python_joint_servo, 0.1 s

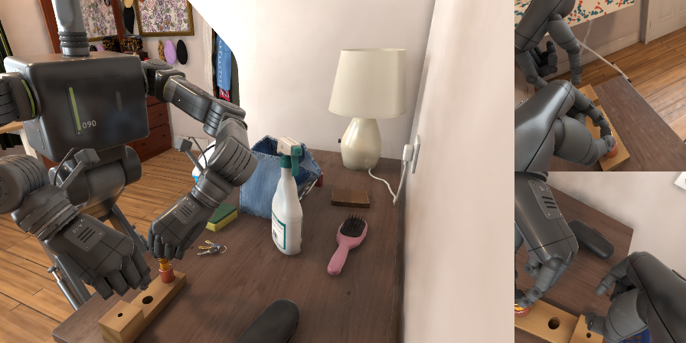R joints 88 62 -91 106 -105 46 -140, 526 -223 117, -6 25 -97, 97 23 0, 15, tips 15 26 124, 15 68 126, 6 43 74, -10 40 66, -21 39 60. L joints 78 -1 -73 49 109 -75 -34, 479 -133 96, -44 -6 -89, -9 100 -2, 3, tips 16 -33 124, 18 -57 126, 6 -45 62, -10 -42 56, -22 -41 51. Torso joints 238. Base. Camera 925 -401 472, -56 72 -40, 79 61 -2
right.servo_j([1.543, 1.081, -1.582, 1.843, -1.839, 0.801, -2.438])
right.gripper.move(0.015)
right.move_thumb(0.015, 0.026, 0.124)
right.move_index(0.015, 0.068, 0.126)
right.move_middle(0.006, 0.043, 0.074)
right.move_ring(-0.010, 0.040, 0.066)
right.move_little(-0.021, 0.039, 0.060)
left.servo_j([1.365, -0.022, -1.276, 0.860, 1.898, -1.306, -0.589])
left.gripper.move(0.003)
left.move_thumb(0.016, -0.033, 0.124)
left.move_index(0.018, -0.057, 0.126)
left.move_middle(0.006, -0.045, 0.062)
left.move_ring(-0.010, -0.042, 0.056)
left.move_little(-0.022, -0.041, 0.051)
torso.move(0.238)
base.move(0.000, 0.000, 0.000)

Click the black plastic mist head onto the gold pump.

right.servo_j([1.545, 1.081, -1.581, 1.842, -1.838, 0.803, -2.439])
right.gripper.move(0.016)
right.move_thumb(0.015, 0.025, 0.124)
right.move_index(0.015, 0.068, 0.125)
right.move_middle(0.006, 0.044, 0.073)
left.servo_j([1.356, -0.022, -1.281, 0.858, 1.893, -1.301, -0.595])
left.gripper.move(0.000)
left.move_thumb(0.016, -0.046, 0.120)
left.move_index(0.019, -0.043, 0.121)
left.move_ring(-0.011, -0.042, 0.057)
left.move_little(-0.021, -0.041, 0.051)
